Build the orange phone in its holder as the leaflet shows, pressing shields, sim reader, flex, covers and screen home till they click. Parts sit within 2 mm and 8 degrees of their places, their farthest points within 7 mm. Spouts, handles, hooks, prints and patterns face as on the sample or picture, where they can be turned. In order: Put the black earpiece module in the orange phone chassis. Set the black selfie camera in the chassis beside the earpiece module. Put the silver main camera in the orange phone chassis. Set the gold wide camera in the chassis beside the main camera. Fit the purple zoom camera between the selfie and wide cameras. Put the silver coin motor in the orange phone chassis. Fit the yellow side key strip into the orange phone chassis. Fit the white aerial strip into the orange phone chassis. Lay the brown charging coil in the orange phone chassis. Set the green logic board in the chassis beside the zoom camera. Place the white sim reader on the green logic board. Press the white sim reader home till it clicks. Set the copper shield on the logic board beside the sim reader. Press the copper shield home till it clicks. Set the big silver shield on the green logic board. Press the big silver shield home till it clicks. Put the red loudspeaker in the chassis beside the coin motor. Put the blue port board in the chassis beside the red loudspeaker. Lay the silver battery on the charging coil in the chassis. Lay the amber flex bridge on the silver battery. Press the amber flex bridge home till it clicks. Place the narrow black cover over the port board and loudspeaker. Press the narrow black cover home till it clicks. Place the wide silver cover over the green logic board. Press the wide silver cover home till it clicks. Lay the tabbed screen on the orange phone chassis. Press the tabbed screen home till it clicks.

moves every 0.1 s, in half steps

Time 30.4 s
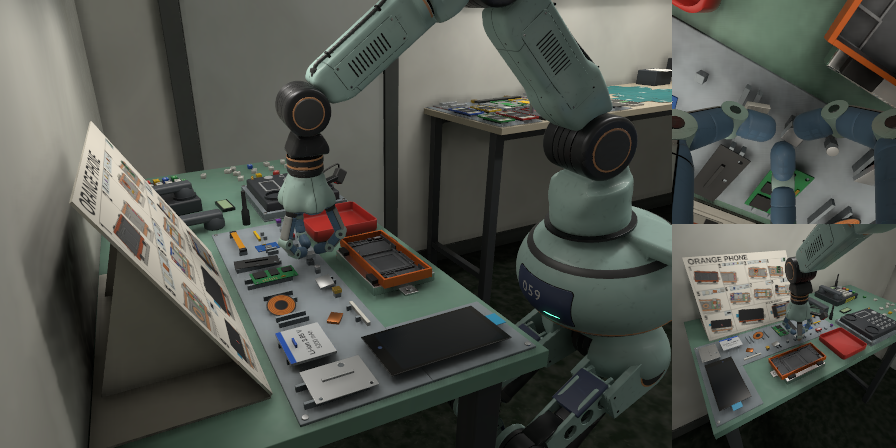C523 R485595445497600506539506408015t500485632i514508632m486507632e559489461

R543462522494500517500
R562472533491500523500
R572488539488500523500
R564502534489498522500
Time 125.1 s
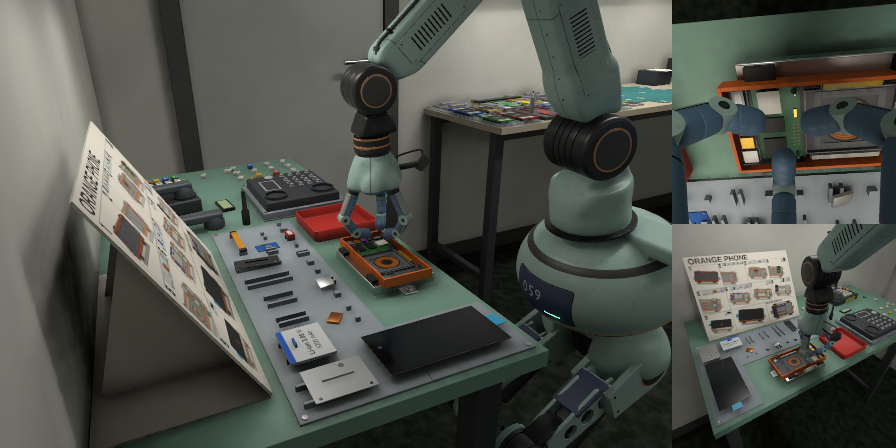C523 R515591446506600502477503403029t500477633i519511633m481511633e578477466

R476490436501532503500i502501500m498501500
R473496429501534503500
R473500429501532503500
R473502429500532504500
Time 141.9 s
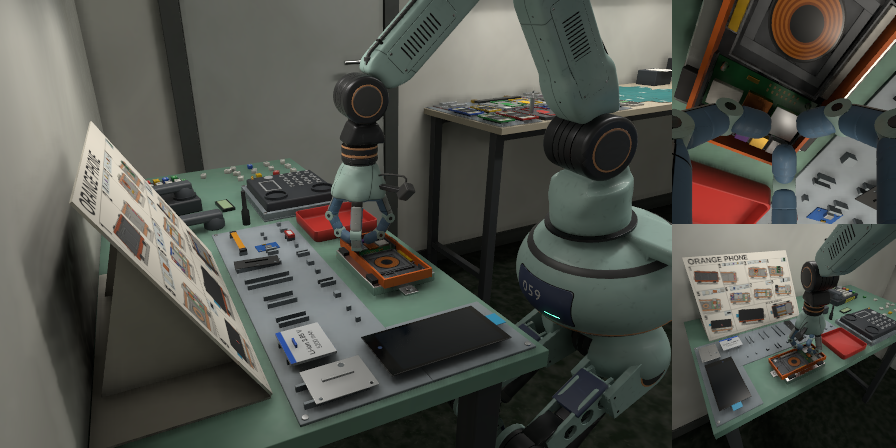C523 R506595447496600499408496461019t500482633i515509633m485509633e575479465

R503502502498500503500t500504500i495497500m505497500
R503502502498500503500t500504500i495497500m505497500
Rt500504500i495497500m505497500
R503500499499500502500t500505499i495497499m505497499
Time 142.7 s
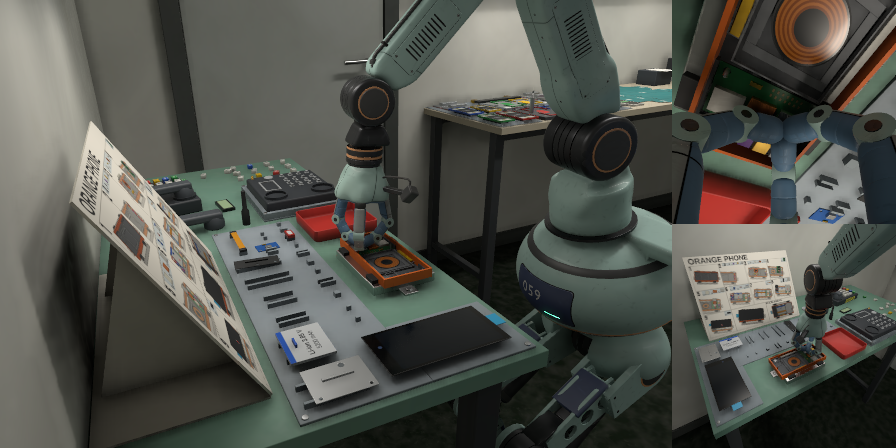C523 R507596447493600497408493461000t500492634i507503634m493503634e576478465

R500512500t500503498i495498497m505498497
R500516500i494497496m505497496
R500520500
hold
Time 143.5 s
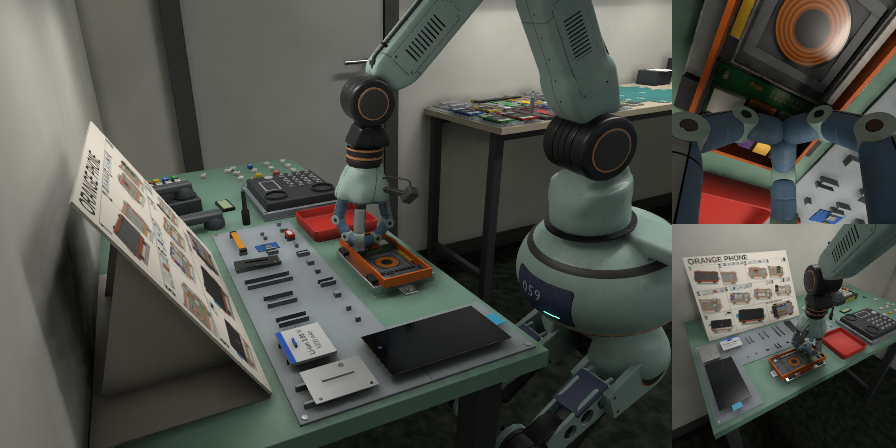C523 R507595447494600497408493461001t500490632i507504633m493504633e576478465

R492468505500490500500t500482500i516510499m484510499
R479472511502480501500t500485500i515509500m485509500
R466480517502470501500
R458490523503466499500
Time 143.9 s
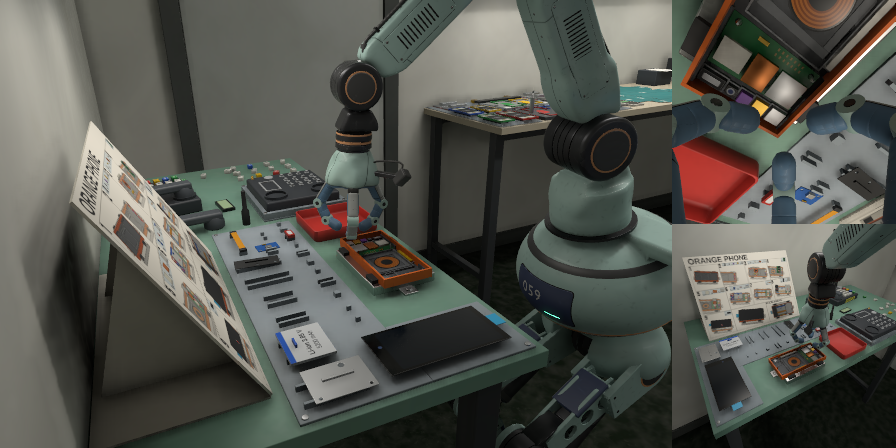C523 R503590449494600497415493448036t500473633i522513632m478513632e576478466

R452496529503466499500
R451500531503466502500
R449502530503466502500
R450502528502466501500
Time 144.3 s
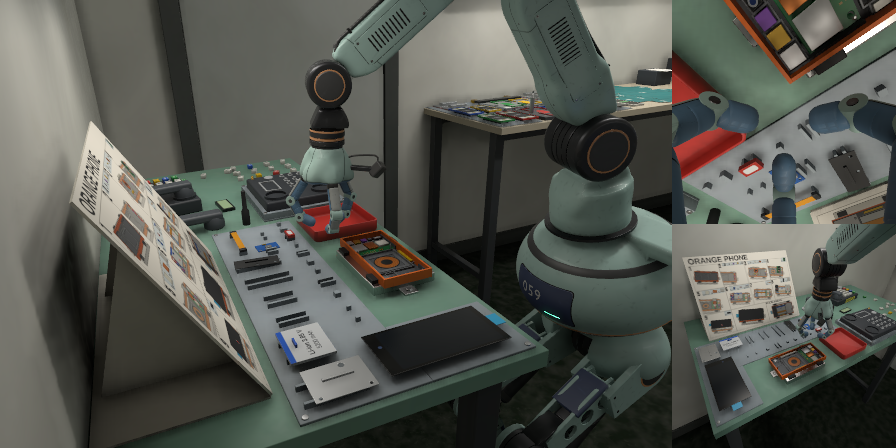C523 R490590457494600497434494425039t500472633i524514632m476514632e569482467

R450500528502468501500
R450500528503468502500
R449500530503466502500
R452502529502466501500
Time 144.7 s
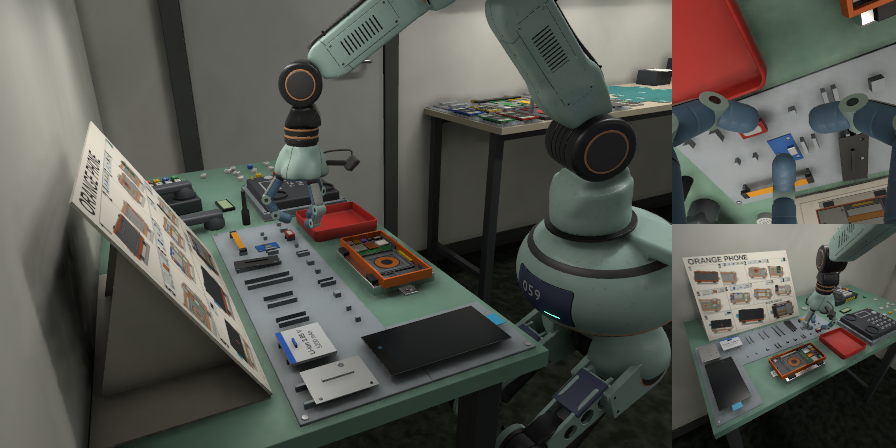C523 R479590463494600497456495411039t500472633i524514632m476514632e561486469

R454502528502466501500
R460506523503466502500
R468512518503468502500
R479518511502472501500
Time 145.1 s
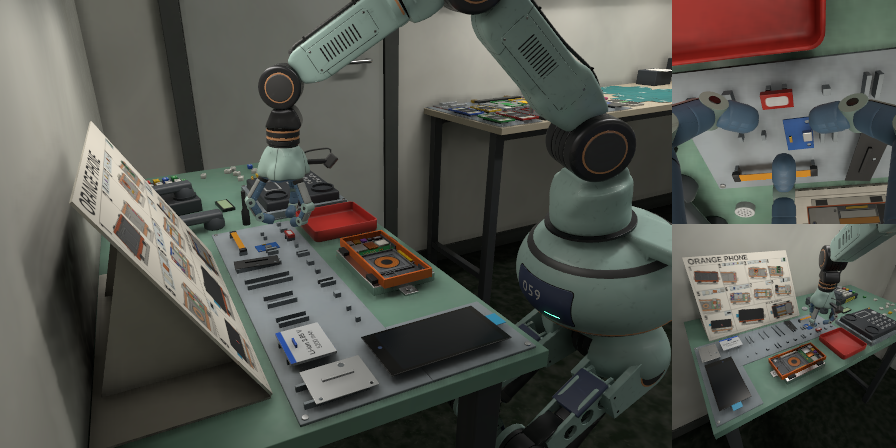C523 R471592468494600497479496402039t500472633i524514632m476514632e554492470

R491520504501476503500
R499514502501486503500
hold
R500500500
hold
R500502500
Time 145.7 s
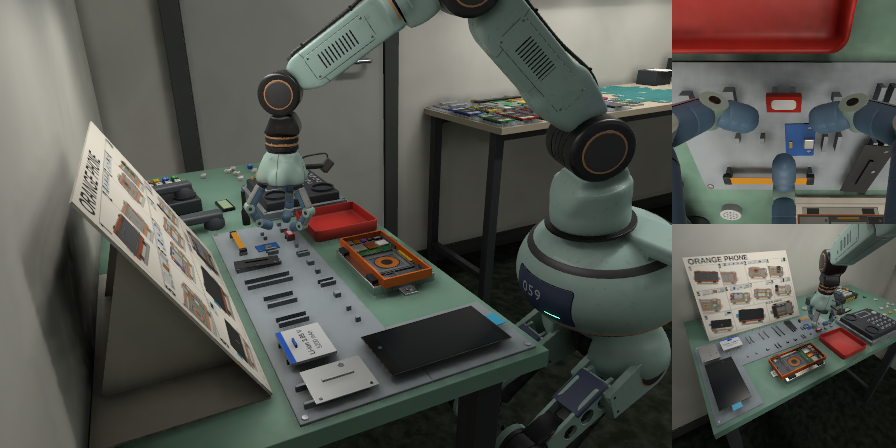C523 R471594468493600497488496401039t500472633i524514632m476514632e553493471

R500504500
R500508500
R500514500
R500516500
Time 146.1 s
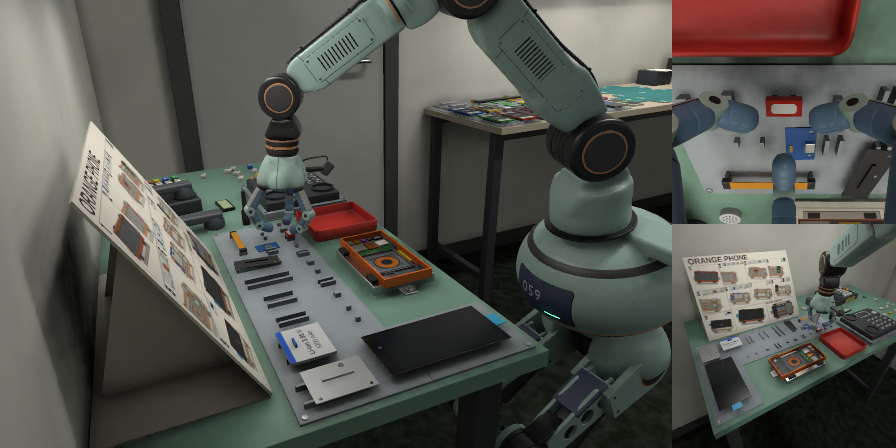C523 R471595468493600497488496401039t500472633i524514632m476514632e552493471

R500514500
R498510499
hold
hold
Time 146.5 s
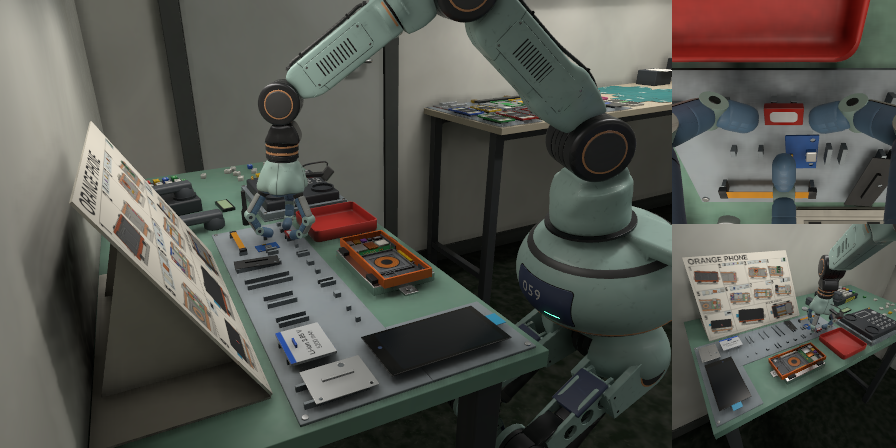C523 R471598468493600497488496401039t500472633i524514632m476514632e551494471

hold
Rt500506500i496498500m504498500
hold
Rt500505500i496498500m504498500
Rt500499499i499499499m501499499
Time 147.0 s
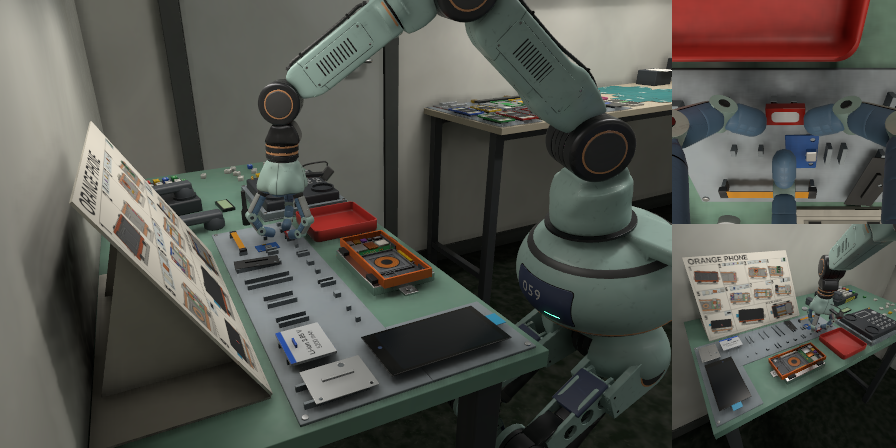C523 R471598468493600497488496401030t500478633i520512633m480512632e551494471

Rt500499499i499499499
Rm501500500
hold
hold
R503490499
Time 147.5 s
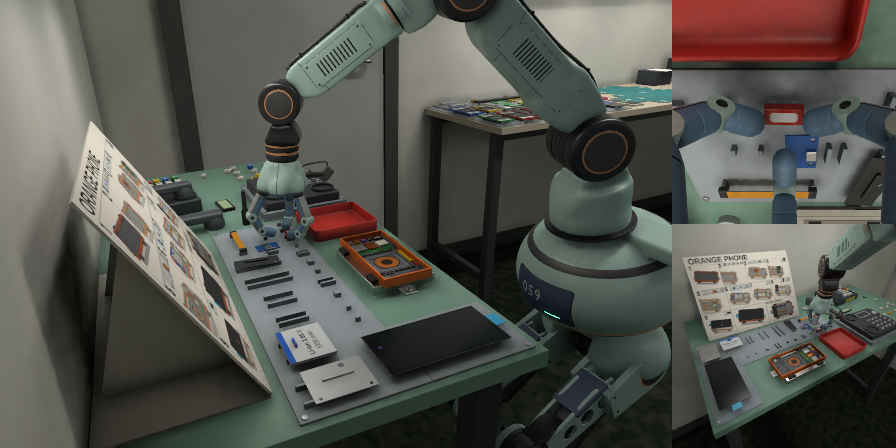C523 R471598468493600497488496401030t500477632i520511632m481512632e551494471

R505472499t500501500
R518462485497500498500
R539464463493500496500
R553476443491500495500i499499500m500499500
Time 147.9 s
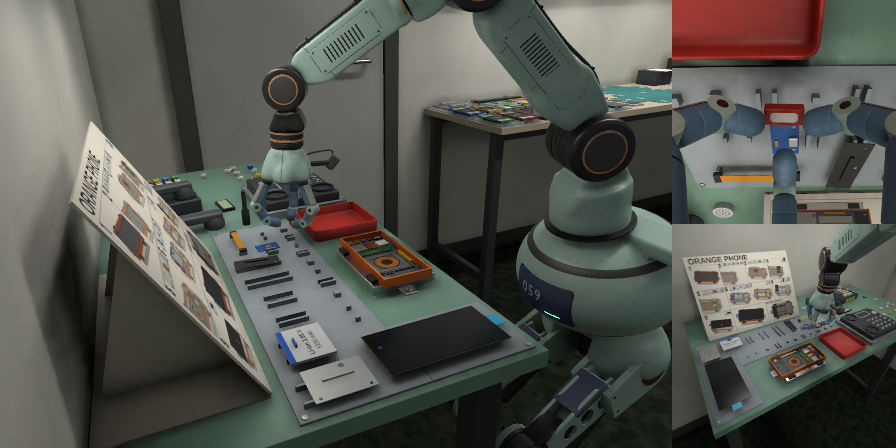C523 R475591464495600494488494401029t500477632i520512632m481512632e556490470

R561488434489500495500
R566496430489500495500
R566500430490500494500
R567500429490500494500
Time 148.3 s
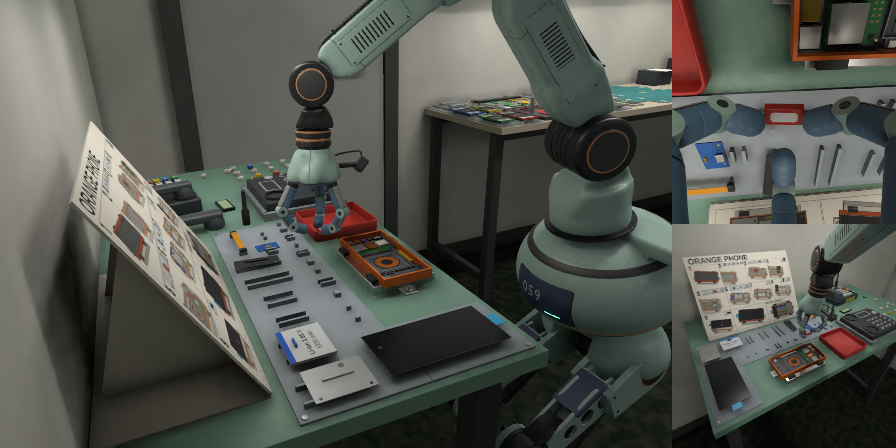C523 R487590451497599488488488402029t500477632i520512632m481511632e565484467

R564500429489500495500
R566500430489500495500
R564500429489500495500
R563500431490500494500
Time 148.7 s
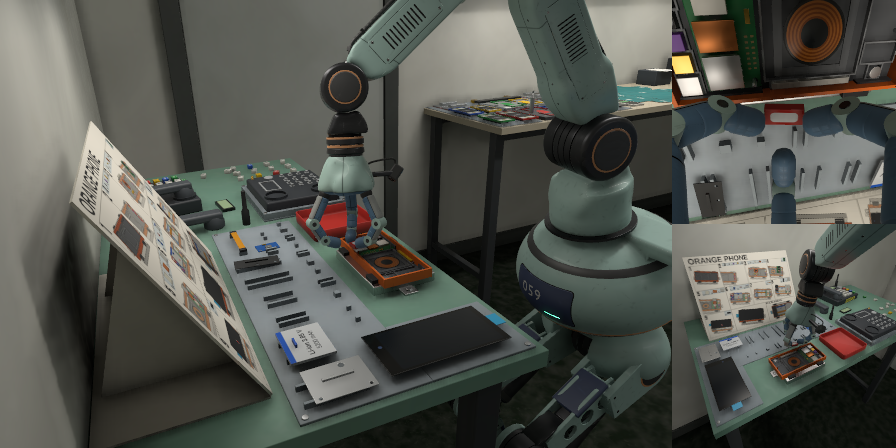C523 R504590433501598479487480403029t500477632i520512632m481511632e573480464

R561500434490500494500
R552504445489500495500t500501500
R535508463489500495500
R520508479491500495500
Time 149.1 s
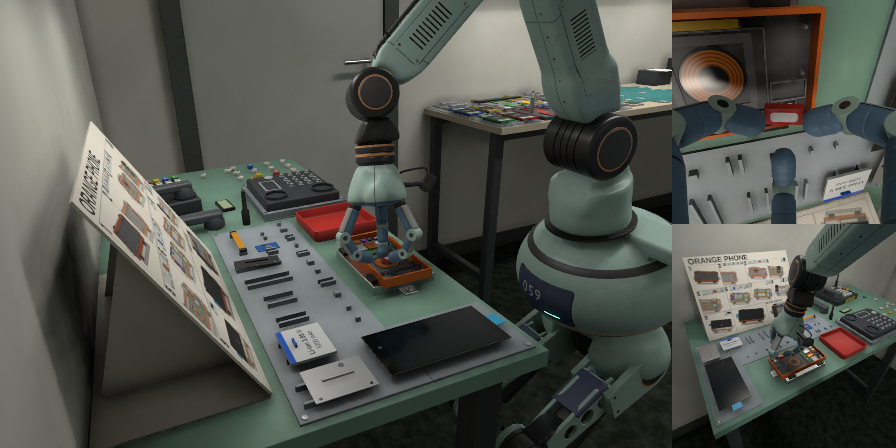C523 R515591421504596472486473405029t500477632i520512632m481511632e577478463

hold
R501502498
hold
hold
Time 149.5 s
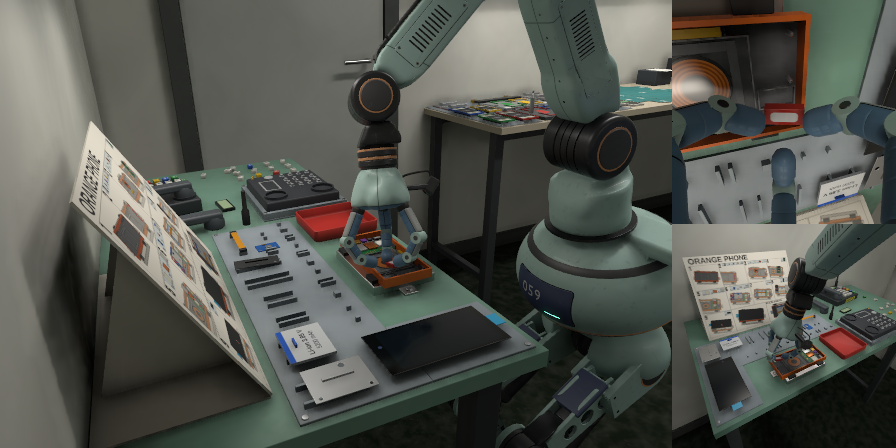C523 R516591419505595470485471405029t500477632i520512632m481511632e576478463

R502502501498500511500
R504504500497500520500
R504508500500500516500
R500512500
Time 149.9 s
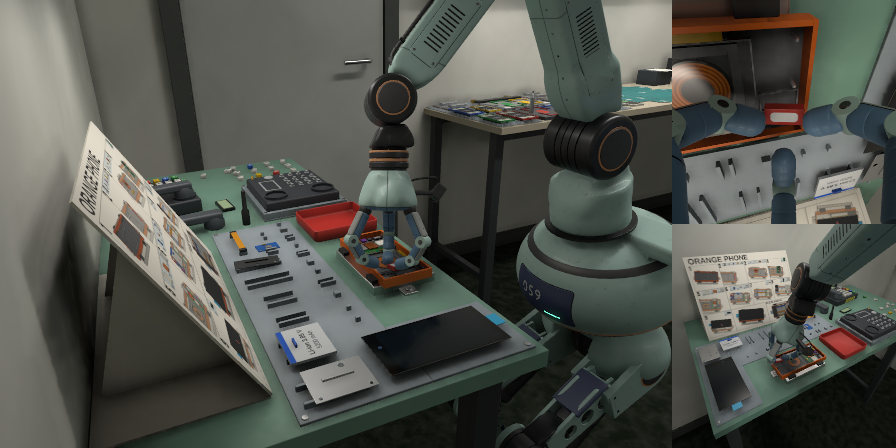C523 R516593420495595470488469406029t500477632i520512632m481511632e580477464

R498514499
R500510500
hold
R500502500
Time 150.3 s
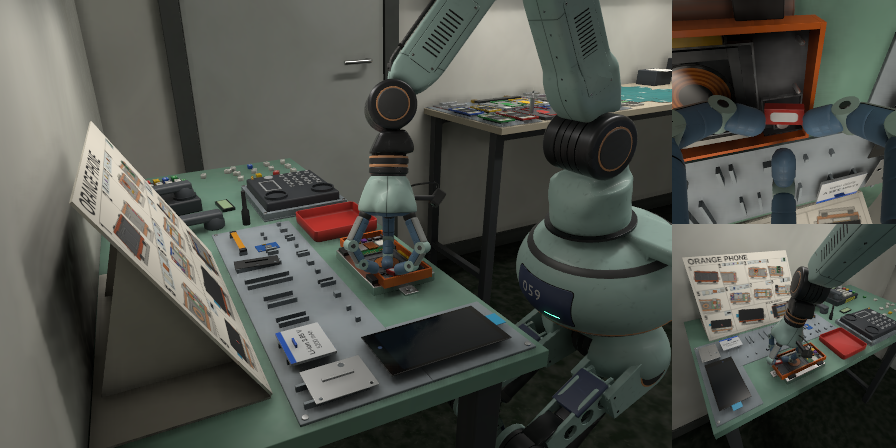C523 R516594419495595470488469406029t500477632i520512632m481511632e579477463

hold
hold
R500498500501500503500
R500498500500500507500
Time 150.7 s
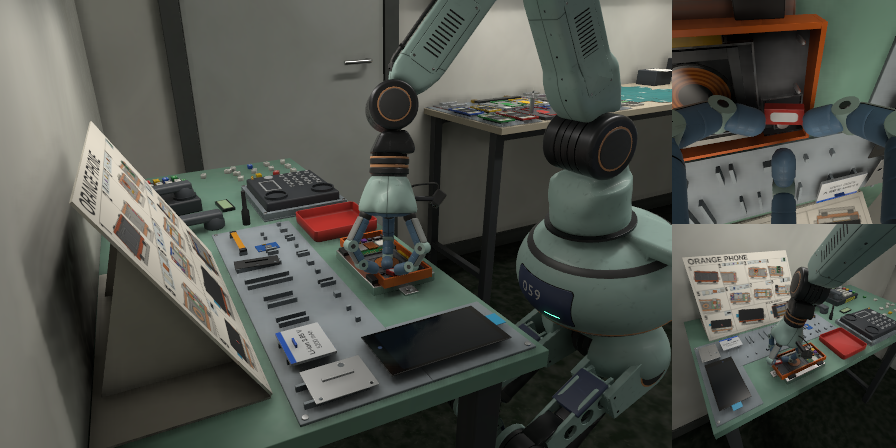C523 R516594419495595470489469405029t500477632i520512632m481511632e579477463

hold
hold
hold
hold
R501500498504500498500
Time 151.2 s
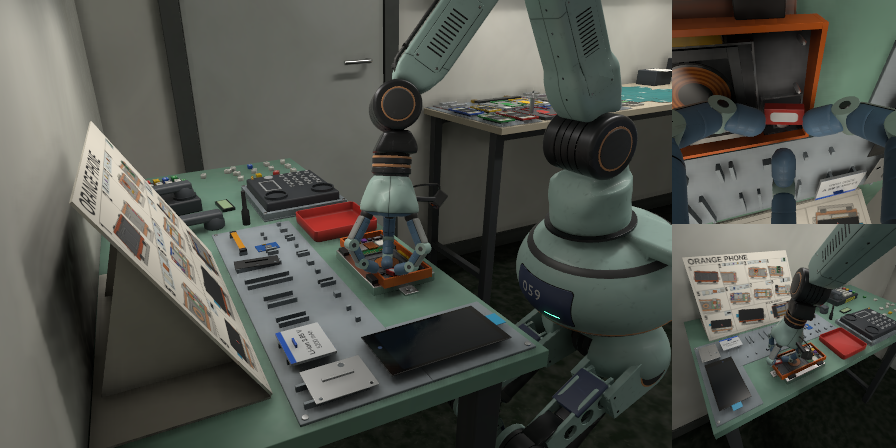C523 R516594419492595470489469405029t500477632i520512632m481511632e580477464

R501500498507500497500
R500500500505500499500
R500500500
hold
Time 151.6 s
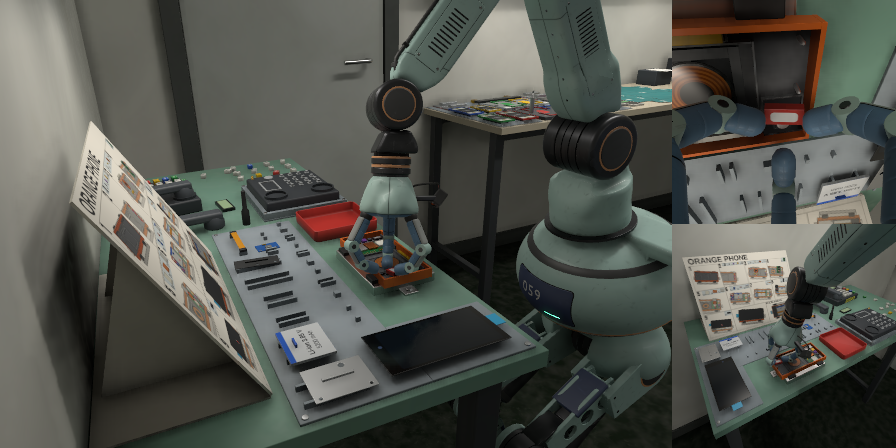C523 R516594419494596473489473404029t500477632i520512632m481511632e579477463

hold
R500502500
R500504500
R500504500
R500504500
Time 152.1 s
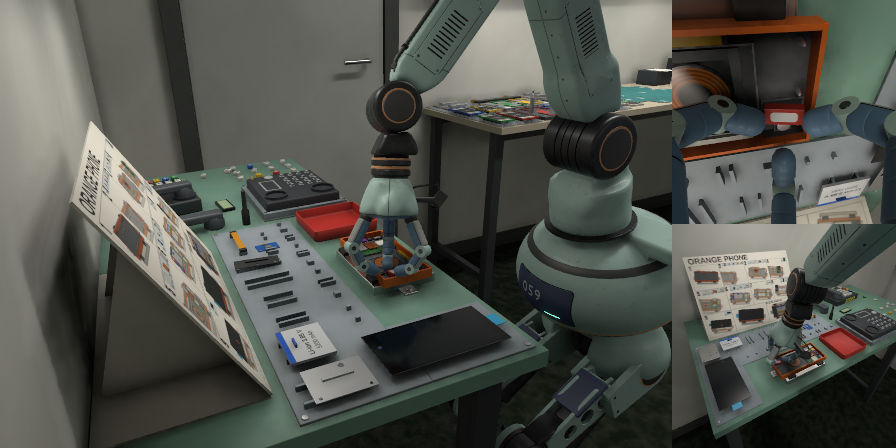C523 R516595419494596473489473404029t500477632i519512632m481511632e579477463

hold
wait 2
Ri500499500
Rt500499500i501501500m499501500
hold
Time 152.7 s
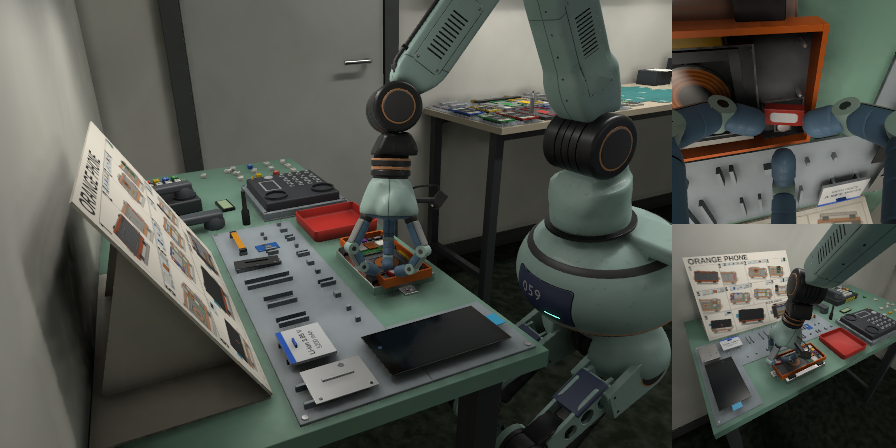C523 R516595419494596473489473404029t500477632i519512632m481511632e579477463

hold
Rt500499500
hold
R500498500t500505500i498498501m504498500
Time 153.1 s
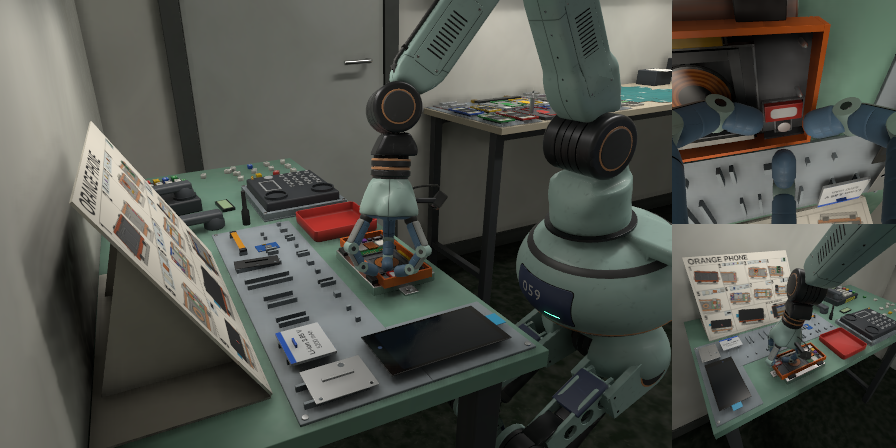C523 R516595419494596473489473404030t500476632i519512631m480511632e579477463

R495482504502496501500
R484468511504492500500t500505500i497498501
R461474530509488501500t500500499i499499499
R436486548512484503500t500504497i493496496m507496496
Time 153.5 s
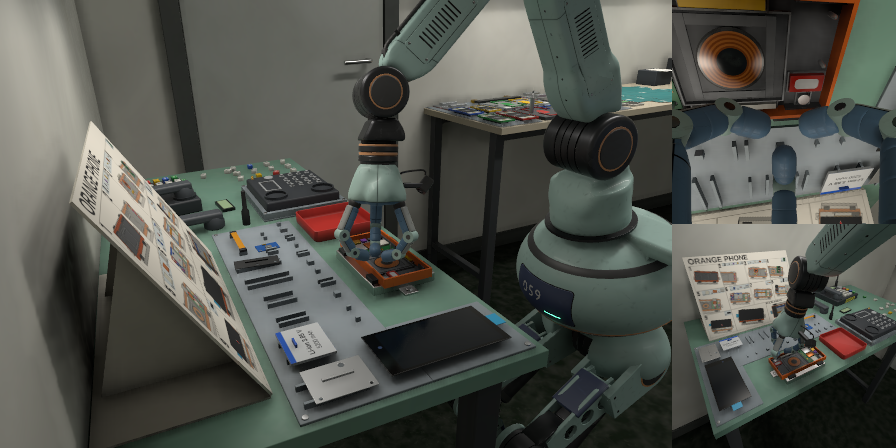C523 R512590423495597476495476403022t500481632i517510632m484510632e579477464

R426496556514480504500t500501499i497498498m503498498
R422498558514480504500t500506497i492495495m508495495
R421500560514480504500t500500501i499499501m501499501
R420500561515480502500t500498502i503502503m496502503
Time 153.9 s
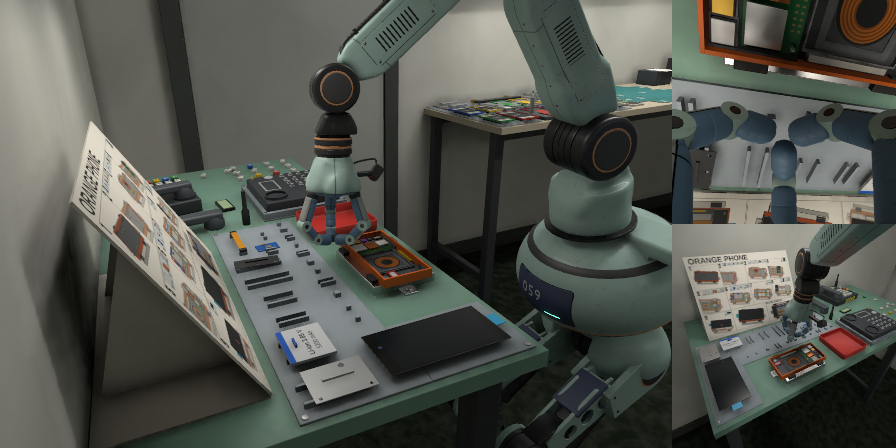C523 R493590438495599487512487402011t500484630i511506629m490506629e569482464

R420500561515480502500t500497503i505503504
R421502560513480501500
R422502558513480501500m498501501
R421502560513480501500
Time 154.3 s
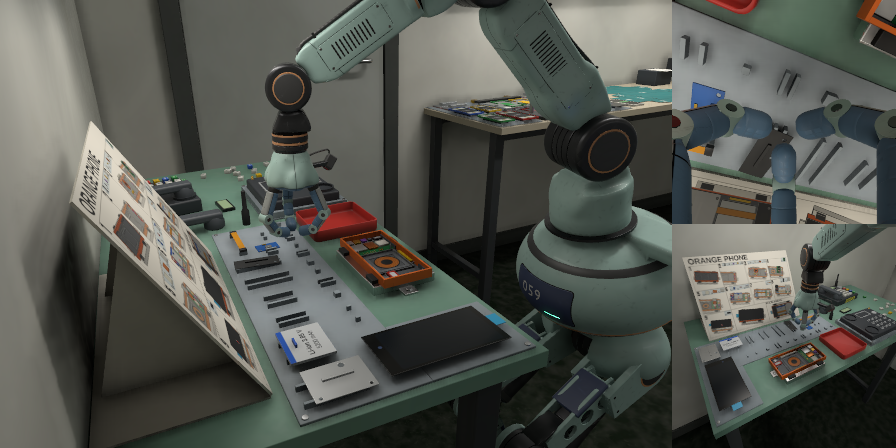C523 R476590451497600496527497404019t500482633i515509632m485509632e557490465

R425508557514480499500
R434516551514480499500
R461528530512482500500
R484534511509486501500
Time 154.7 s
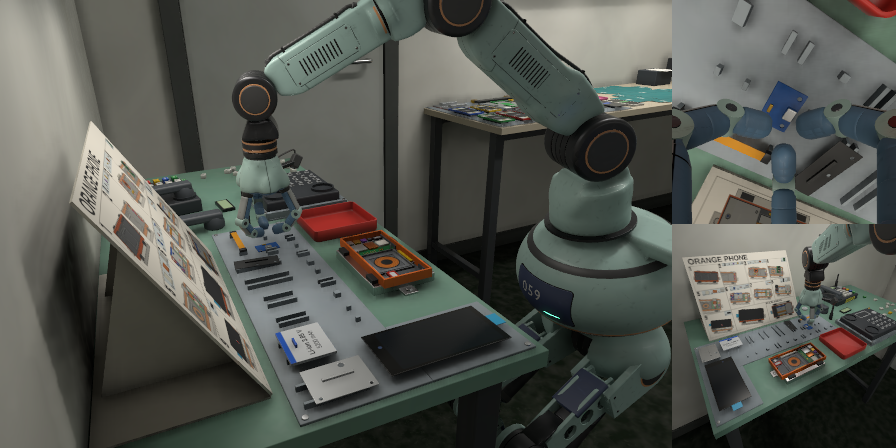C523 R464594461498600505541505409020t500482633i516509632m485509632e547500466

R496524502
hold
hold
hold
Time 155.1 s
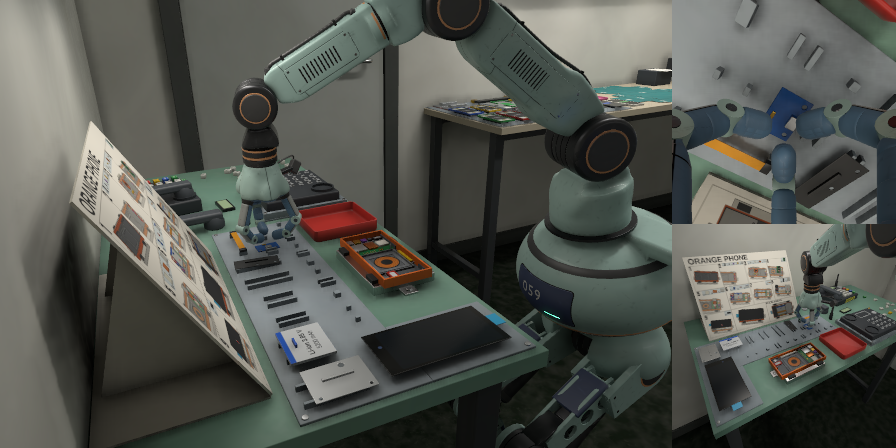C523 R464596461497600506542507410020t500482633i516509632m485509632e545501466

R500504500
R500510500
R500514500
R500514500
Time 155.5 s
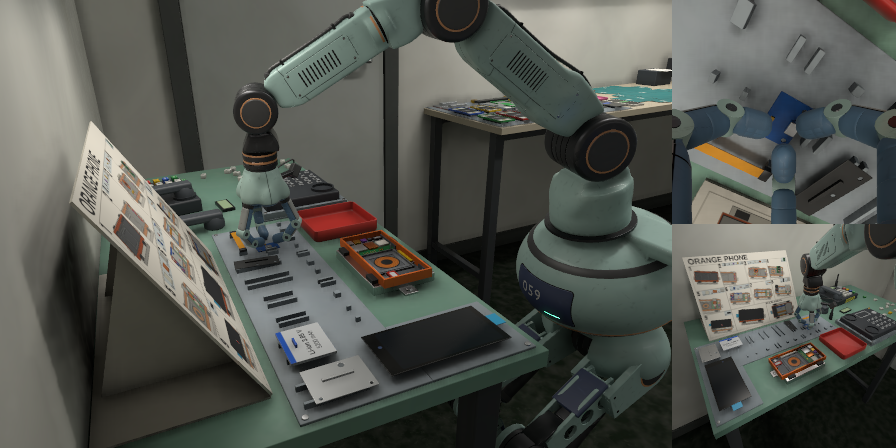C523 R464598461497600506542507410020t500482633i516509632m485509632e545501466

R500512500
R500510500
hold
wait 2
Rt500505500i496498500m504498500
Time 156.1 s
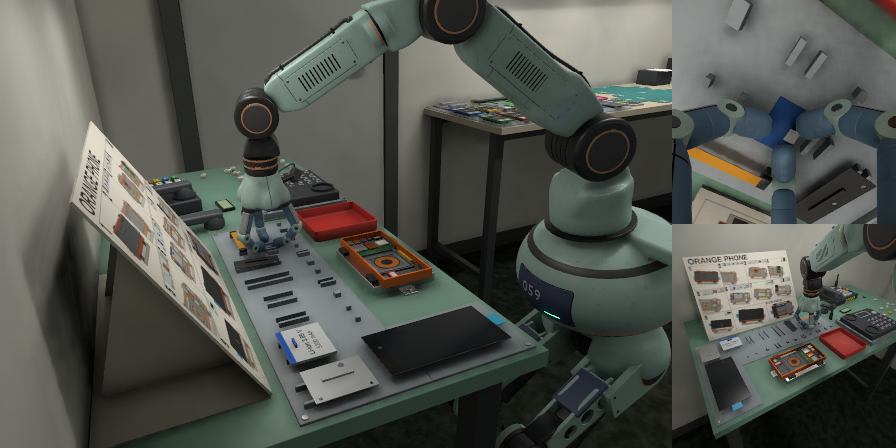C523 R464600461497600506542507410020t500482633i516509632m485509632e544502466

hold
Rt500502500i498499500m502499500
Rt500501499i499499499m501499499
hold
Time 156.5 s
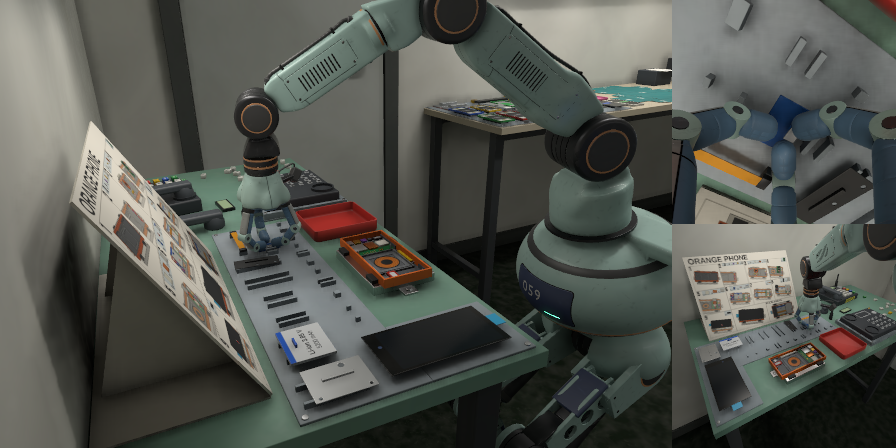C523 R464600461497600506542507410013t500486632i513507632m487507632e544502466

hold
hold
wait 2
R499500502
R497500505
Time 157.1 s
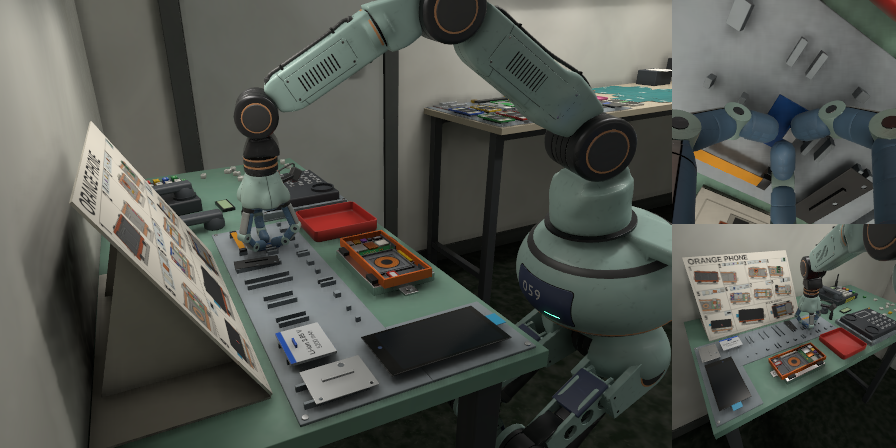C523 R464600461497600506542507410012t500487632i513507632m487507632e544502466

R496500507
R497500505
R500500504
hold
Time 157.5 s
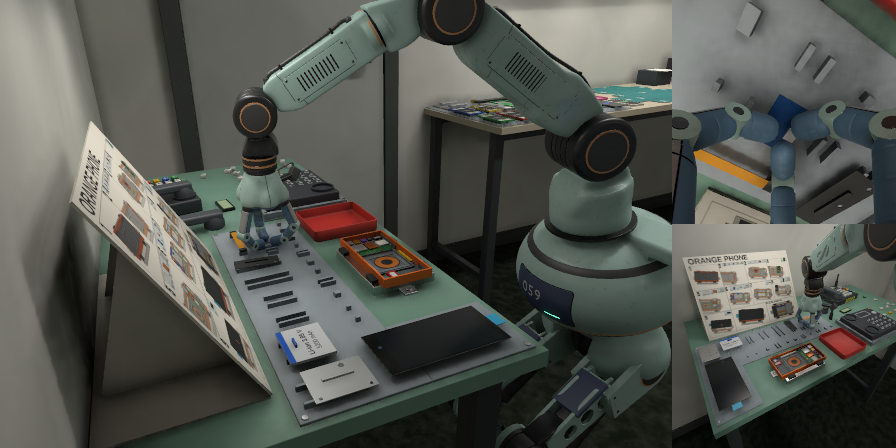C523 R463600462497600506542507410012t500487632i513507632m487507632e544502466

R499500502
hold
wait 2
Ri499500500
Rt500498500i500501500m500501500
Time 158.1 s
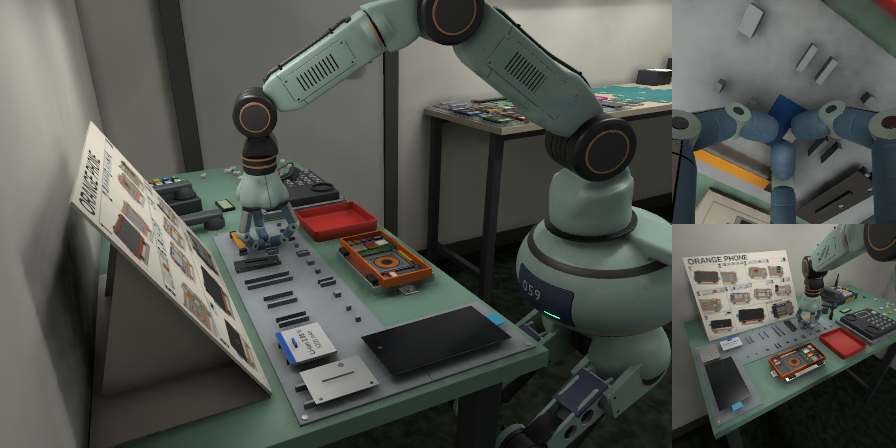C523 R463600462497600506542507410012t500487632i513507632m487507632e544503466

R501498498t500497501i501501501m499502501
R502496497497500498500t500497501m498502501
R503496495495500497500
R503500495492500498500i501501500
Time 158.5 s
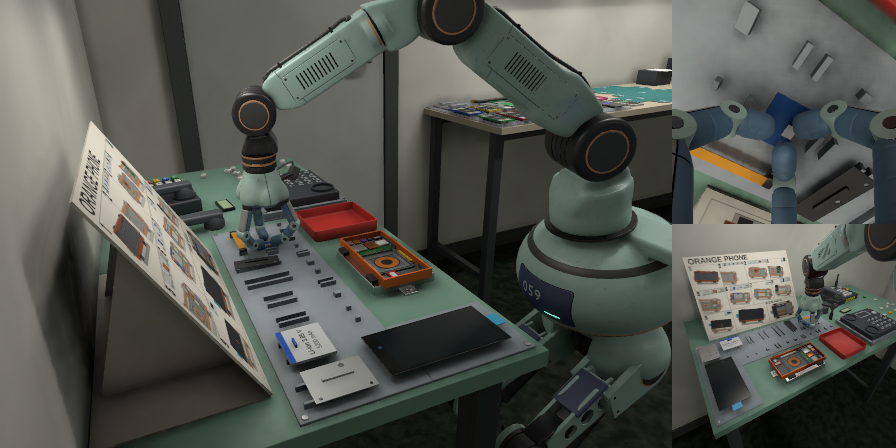C523 R463600462498600504542505410016t500484633i514508633m486508633e544502467

R504502493492500498500
R503504495495500497500
hold
hold
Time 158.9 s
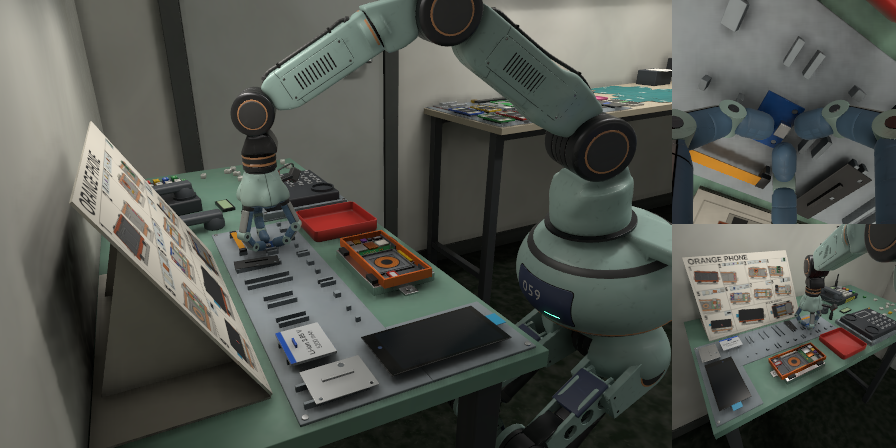C523 R464600461500600500542500409017t500483633i514509633m485509633e543503467

hold
hold
R501502498
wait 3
Rt500505500i496497500m505497500
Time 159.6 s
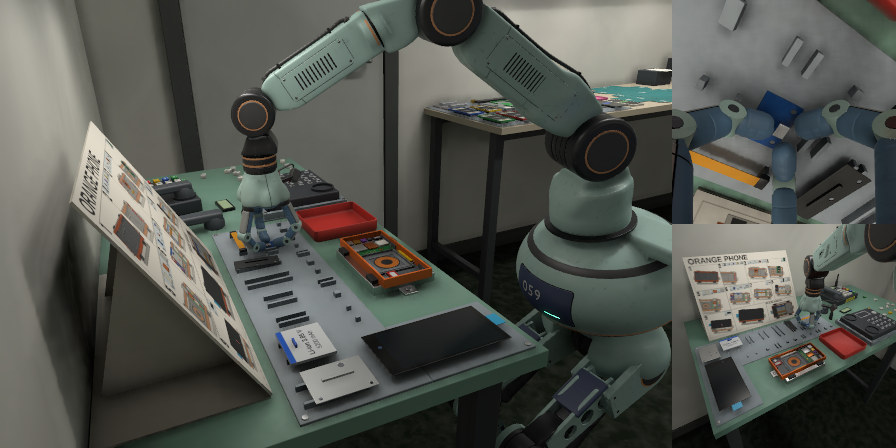C523 R464600460500600500542500409017t500484633i514508633m485509633e544503467

hold
Rt500505500i495497500m505497500
Rt500505500i495497500m505497500
Rt500500499i499499499m502499499
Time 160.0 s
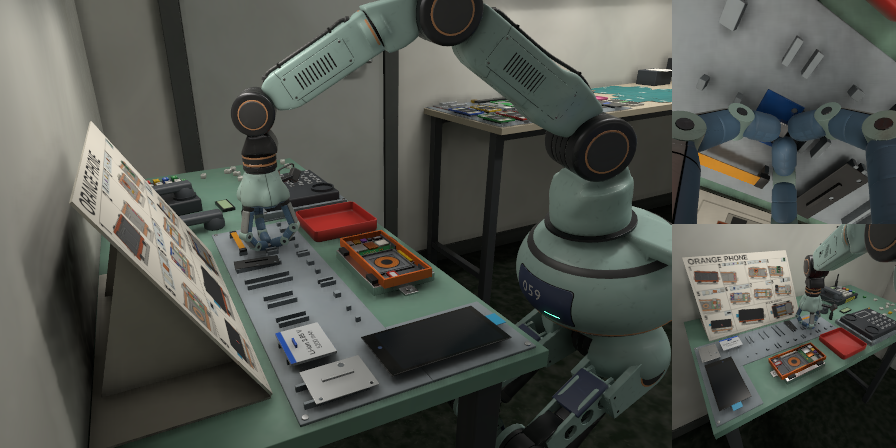C523 R464600460500600500542500409008t500488633i511506634m490506634e544503467

Rt500502497i496498496m504497496
Rt500503497i495497495m505497495
hold
Rm505497496
hold
R500490500
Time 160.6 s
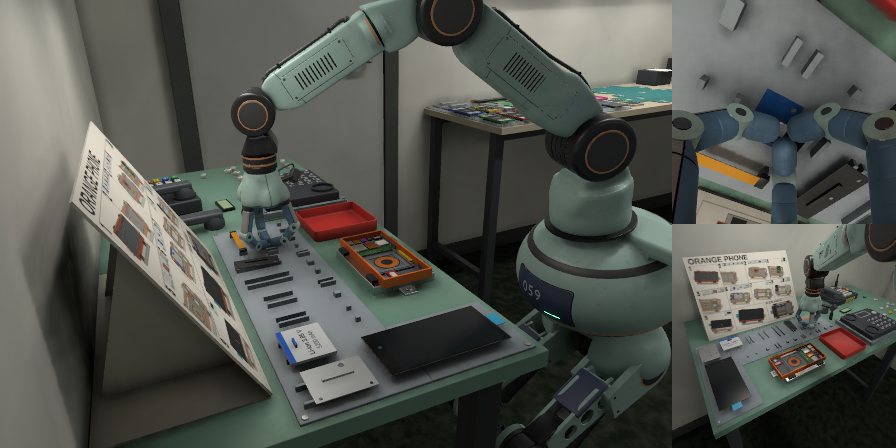C523 R464600460500600500542500409007t500488632i510505632m490506633e544503467

R501472498
R514456492498500499500
R536450480497502498500
R556460466494502499500
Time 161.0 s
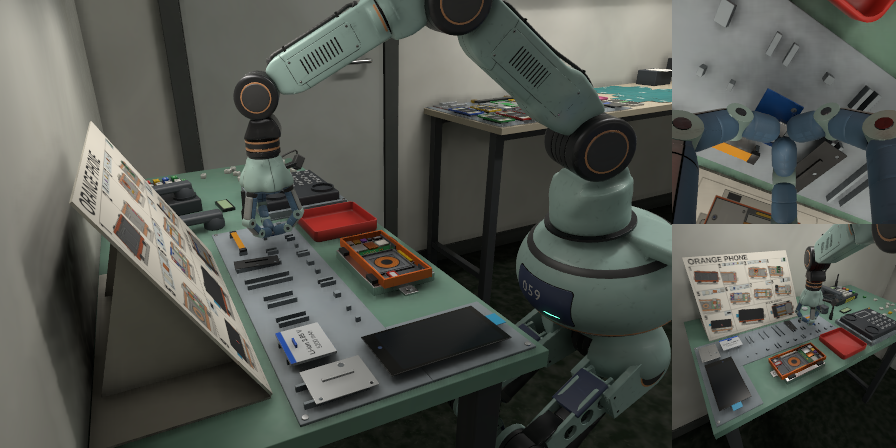C523 R468592458501600499542499409007t500488633i510505632m490506633e548498467

R571482457492500498500
R581496451493500496500
R583500448493502496500
R581498451493502496500
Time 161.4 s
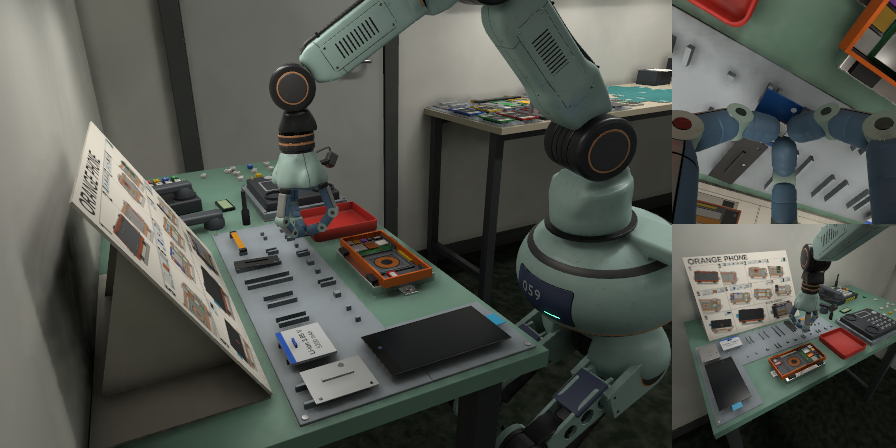C523 R485590448502600494541493409007t500488633i510505632m490506633e560488465

R581498451493500496500
R581500451493500496500
R582500450493502496500
R582498450493502496500
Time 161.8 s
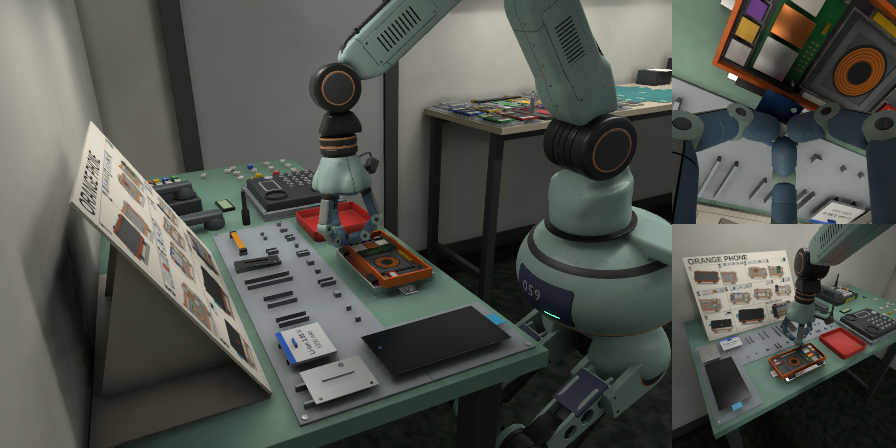C523 R501590438504599489540489409007t500488633i510505632m490506633e571481463

R582498450493500496500
R579500452493500496500
R575500454493502496500
R562504463493502496500
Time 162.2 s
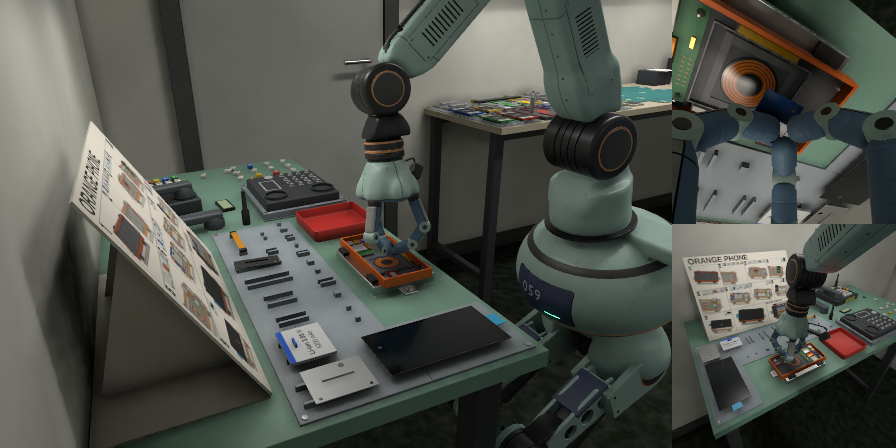C523 R521590425506599484539483409007t500488633i510505632m490506633e581476464

R543510475493500496500
R523512486495500497500t500504497m504496497
hold
hold
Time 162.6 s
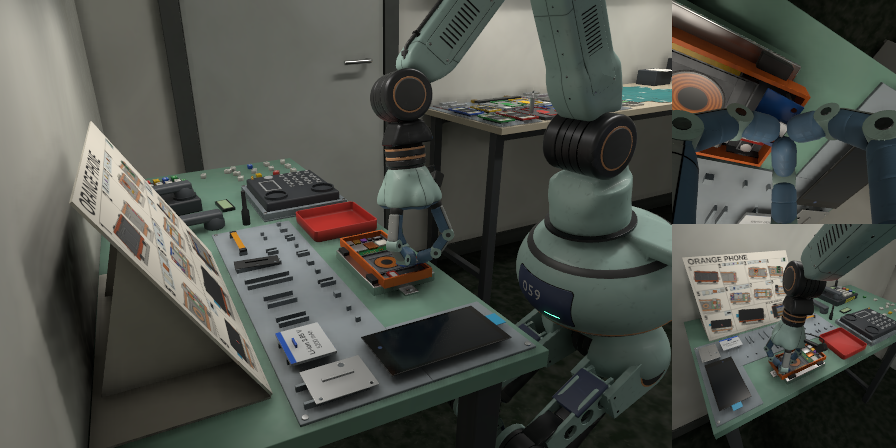C523 R527591421508598481538479410007t500488632i510505632m490506633e582476464

hold
hold
R500504500498498499500
R500508500498496499500
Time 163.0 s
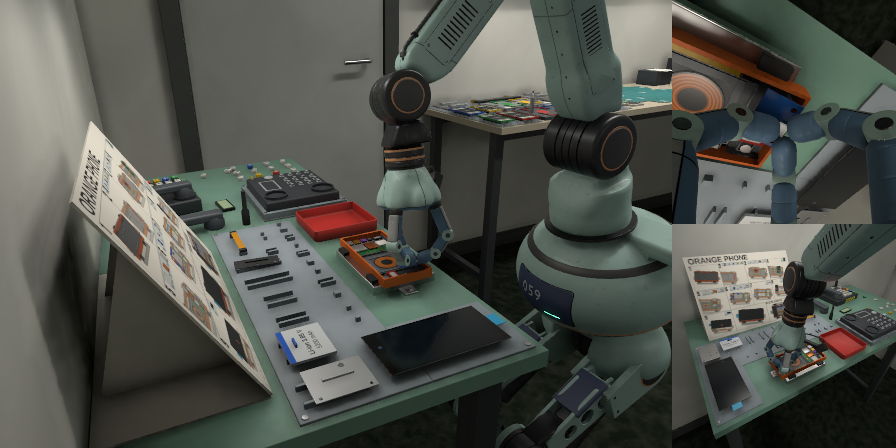C523 R527592421509598480539478411007t500488632i510505632m490506633e582476464

hold
hold
hold
R499500497
hold
